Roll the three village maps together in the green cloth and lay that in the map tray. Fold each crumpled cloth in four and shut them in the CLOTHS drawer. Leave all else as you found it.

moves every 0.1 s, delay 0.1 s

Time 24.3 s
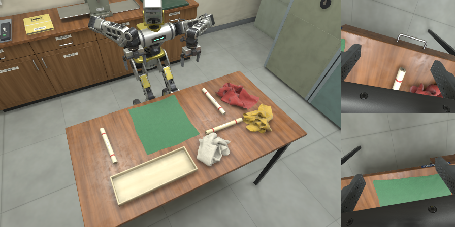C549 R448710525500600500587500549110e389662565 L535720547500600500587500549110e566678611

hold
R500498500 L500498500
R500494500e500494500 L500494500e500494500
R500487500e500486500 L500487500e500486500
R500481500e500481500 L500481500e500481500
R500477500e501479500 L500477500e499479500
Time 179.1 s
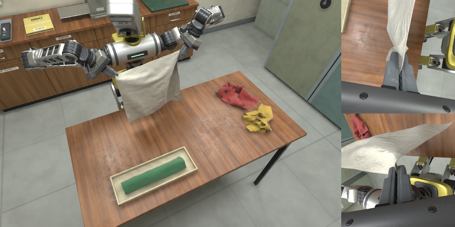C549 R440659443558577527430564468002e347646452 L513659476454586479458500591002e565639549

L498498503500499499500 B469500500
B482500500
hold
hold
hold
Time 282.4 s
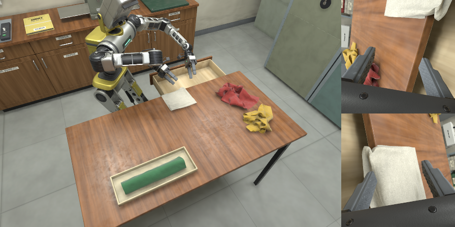C549 R511745530575547453523415452071e480675499 L541745545517552416477585548070e488702646

B456500500
B449500500
B449500500
B455500500
B467500500
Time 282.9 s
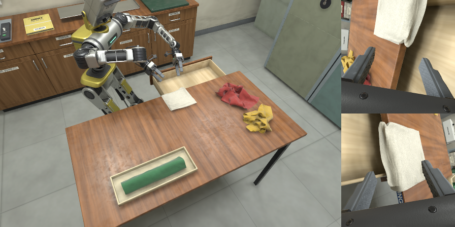C549 R486745537575547453523415452071e458675506 L517745552517552416477585548070e466702652

B484500500
hold
hold
hold
hold
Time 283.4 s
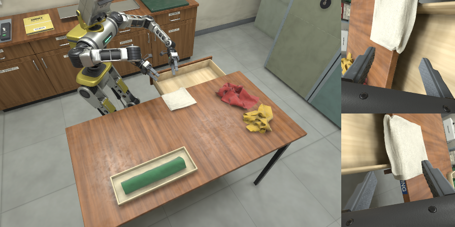C549 R481745539575547453523415452071e449675509 L511745554517552416477585548070e457702655

hold
R500501499 L500501499
R500506496497500498500 L501507496497500498500
R501513492493500497500e499517505 L503513493493500497500e498508497
R502519490490500496500e498527503 L505519491490500496500e492529489
R501521488489500495500e496533504 L506521489489500494500
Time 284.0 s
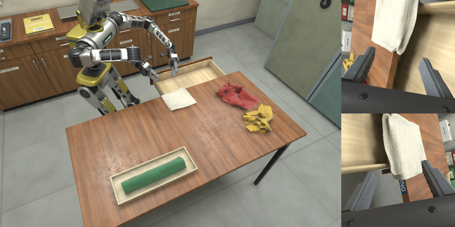C549 R481748537576543451521412456071e449679509 L511748552518547414479588544070e457704654

R501521487489500494500e495532502 L504524489489500495500
R502520486490500495500e494530499 L507520488489500495500e484540475
R504517485492500496500e495525495 L506517486492500496500e482541470
R506513485494500497500e497515494 L506513485495499497500e482536466
R509508483e500505491 L508509483e493523469
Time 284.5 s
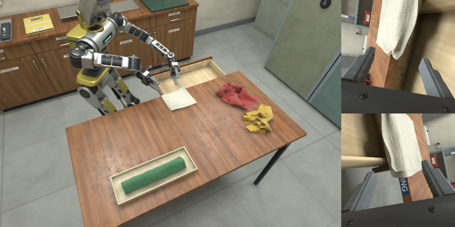C549 R482759530579525444512404474071e447695509 L515759545521528406488596526070e448727641

R513505481 L510506480e505509474
R517503479 L512503476
R518502479 L512502474500500500500
R516501481 L511501477e509503475
R513501485 L509501483e505503479
